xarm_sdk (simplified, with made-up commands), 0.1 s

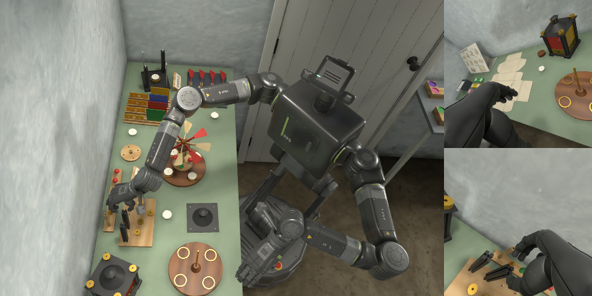R 668 -265 181, -1 0 -100, 75 -66 -1, 32, tips 15 23 125, 24 70 125, 7 71 125, -10 40 66, -21 39 60. L 485 205 286, 0 0 -100, -100 0 0, 96, tips 15 12 123, 21 -106 124, 4 -106 125, -13 -107 122, -28 -104 102. Base. Camera 933 369 1521, -45 -37 -81, -74 67 10
right.set_servo_cartesian([667.7, -265.2, 181.3, -179.5, 0.1, 48.5])
right.set_gripper_position(284)
right.move_thumb(15.0, 23.2, 124.7)
right.move_index(23.9, 70.0, 125.3)
right.move_middle(6.7, 70.6, 125.5)
right.move_ring(-9.9, 40.0, 66.2)
right.move_little(-21.1, 38.7, 60.0)
left.set_servo_cartesian([485.3, 204.8, 285.8, 179.9, -0.1, -90.0])
left.set_gripper_position(850)
left.move_thumb(15.1, 12.0, 123.1)
left.move_index(21.1, -105.7, 124.2)
left.move_middle(4.0, -106.2, 125.3)
left.move_ring(-12.5, -106.9, 121.5)
left.move_little(-28.1, -104.4, 102.2)
base.move(0.0, 0.0, 0.0)

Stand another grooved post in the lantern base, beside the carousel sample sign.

right.set_servo_cartesian([666.2, -265.8, 181.1, -179.5, 0.1, 48.5])
right.set_gripper_position(282)
right.move_thumb(15.2, 23.9, 124.7)
right.move_index(23.9, 69.3, 125.2)
right.move_middle(6.7, 70.7, 125.4)
right.move_ring(-10.0, 40.3, 66.0)
right.move_little(-21.2, 39.1, 59.4)
left.set_servo_cartesian([485.1, 204.4, 285.9, 179.9, 0.0, -90.0])
base.move(0.1, 0.1, 0.0)
